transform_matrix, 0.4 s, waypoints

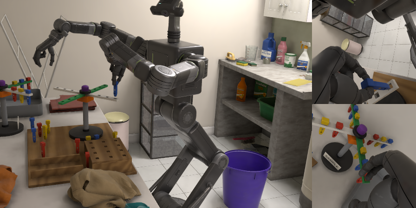R 528 -435 1124, 0 0 -100, 100 0 0, 44, tips 15 18 124, 24 76 126, 6 76 125, -10 40 66, -22 39 60. L 328 21 1114, 14 -21 -97, 84 54 0, 4, tips 16 -33 124, 18 -58 126, 7 -45 62, -10 -43 56, -22 -42 51. Base. Camera 1043 1523 1542, -51 -81 -30, -85 52 4
right matrix: -0.004 1.000 0.000 0.528 1.000 0.004 0.002 -0.435 0.002 0.000 -1.000 1.124; gripper: 0.044; thumb: 0.015 0.018 0.124; index: 0.024 0.076 0.126; middle: 0.006 0.076 0.125; ring: -0.010 0.040 0.066; little: -0.022 0.039 0.060
left matrix: -0.523 0.841 0.140 0.328 0.814 0.541 -0.209 0.021 -0.252 0.005 -0.968 1.114; gripper: 0.004; thumb: 0.016 -0.033 0.124; index: 0.018 -0.058 0.126; middle: 0.007 -0.045 0.062; ring: -0.010 -0.043 0.056; little: -0.022 -0.042 0.051
base: 0.000 0.000 0.000

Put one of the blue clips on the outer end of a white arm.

right matrix: -0.003 1.000 -0.001 0.528 1.000 0.003 0.002 -0.435 0.002 -0.001 -1.000 1.124; thumb: 0.015 0.017 0.125; index: 0.024 0.077 0.126; middle: 0.006 0.077 0.125; little: -0.021 0.039 0.059
left matrix: -0.523 0.840 0.142 0.328 0.812 0.542 -0.217 0.021 -0.260 0.002 -0.966 1.110; gripper: 0.000; thumb: 0.020 -0.050 0.118; index: 0.019 -0.041 0.119; middle: 0.007 -0.044 0.063; ring: -0.010 -0.044 0.056; little: -0.021 -0.042 0.050
